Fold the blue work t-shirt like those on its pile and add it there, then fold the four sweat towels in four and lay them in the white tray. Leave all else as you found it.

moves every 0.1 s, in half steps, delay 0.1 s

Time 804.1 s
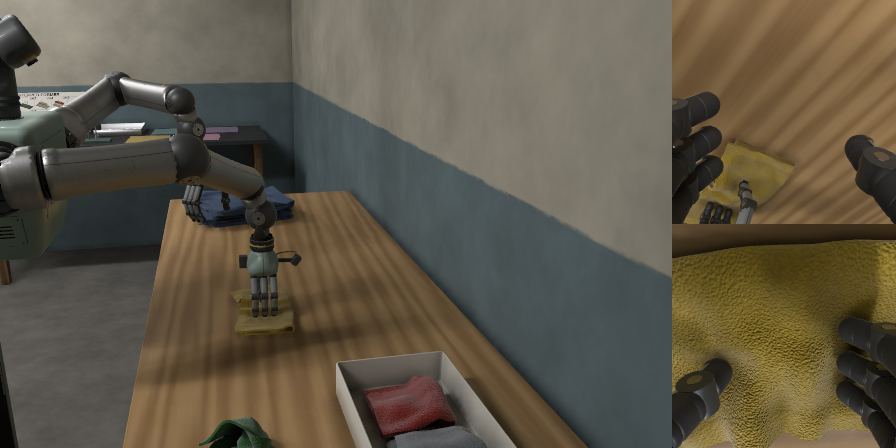C517 R456664612500600498519498402068t500456645i523543646m500542646r477542647e427561551 L413620671518598503567486573079t500549645i523452647m500452647r477452647e341539708

Rt500493499i500506500m500506500r500506499
Rr500504500
Rt500494500i500506500m500506500r500505500
Rm500504500
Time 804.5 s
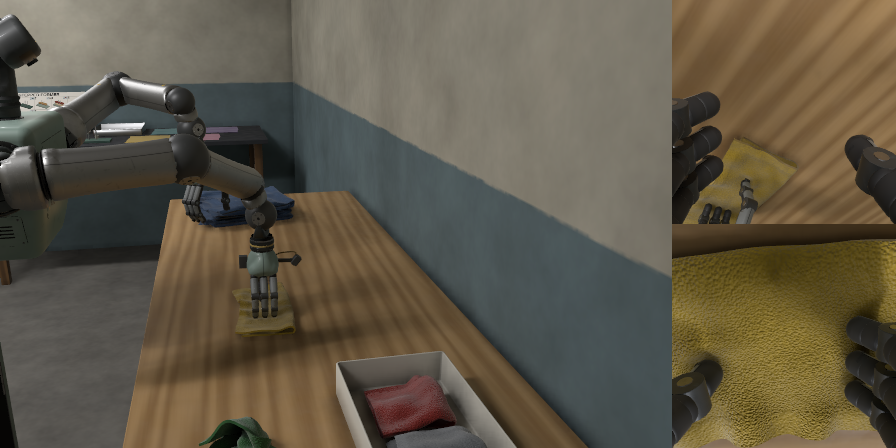C517 R456664612500600498519498402080t500450644i523547646m500548646r477548646e427561551 L413620671518598503567486573079t500549645i523452647m500452647r477452647e341539708

R498506497t500493500i500507499m500506500r500506500
Rt500494500m500504500r500504500
Rt500495501i500505500r500503501
hold
Rt500499501i500501501m500501501r500500501
Rt500506501i500496501m500497501r500496501
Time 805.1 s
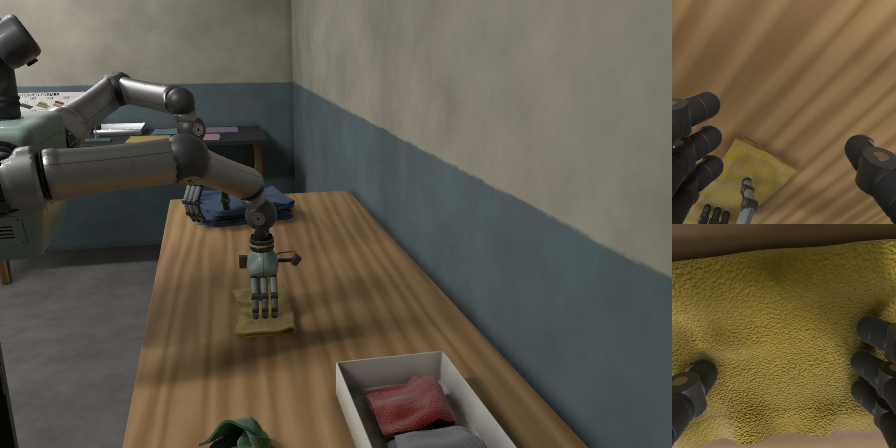C517 R456664612500600498519498402085t500448645i523552646m500550646r477552647e427561551 L413620671518598503567486573079t500549645i523452647m500452647r477452647e341539709

Rt500512500i500492501m500494501r500493500
Rt500519499i500489500m500490500r500490500
Rt500519499i500490500m500490500r500490500
Rt500512499
Rt500511498i500490499m500490499r500490499
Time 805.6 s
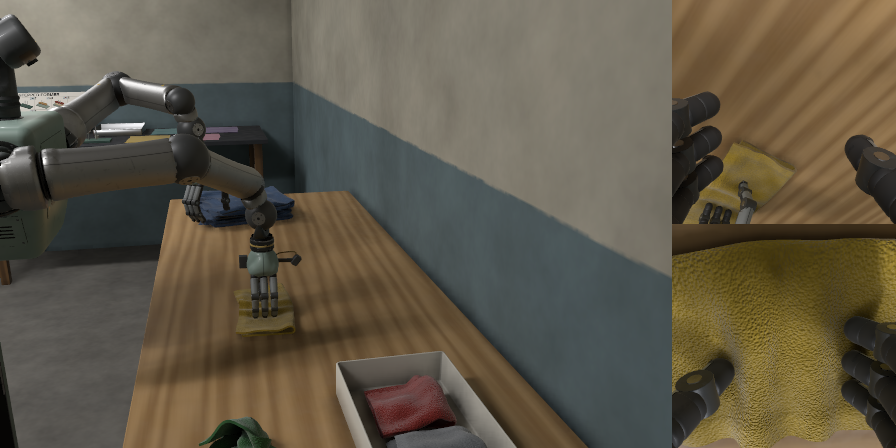C517 R457664611500600498519498402064t500461645i523544647m500543647r477544647e427561551 L413620671518598503567486573079t500549645i523452647m500452647r477452647e341539708

Rt500506499
Rt500503500i500492500m500493500r500493500
R496506498i500495500m500495500r500495500
hold
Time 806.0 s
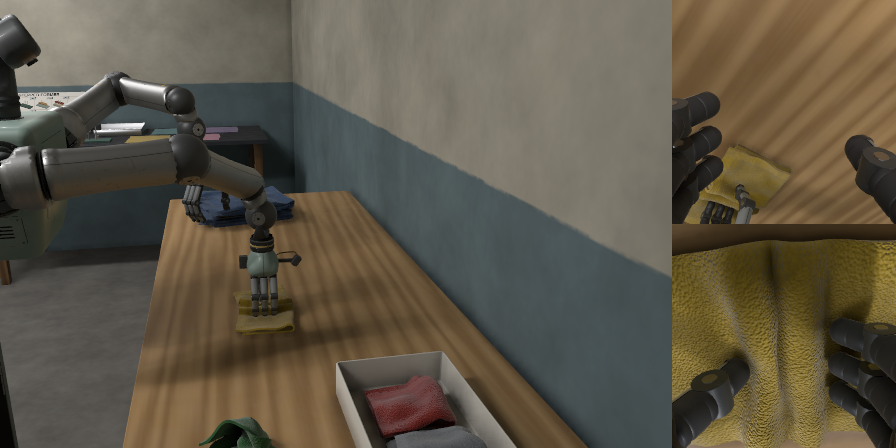C517 R457664611500600498519498402049t500469644i523536646m500535646r477536646e427561551 L413620671517598503567486573079t500549645i523452647m500452647r477452647e341539708

hold
Rt500500501
Rt500499500
hold
Rt500499500
Ri500498501
Rt500499501
R499500498500500500500
R497504499t500498501i500499500m500500501r500500501
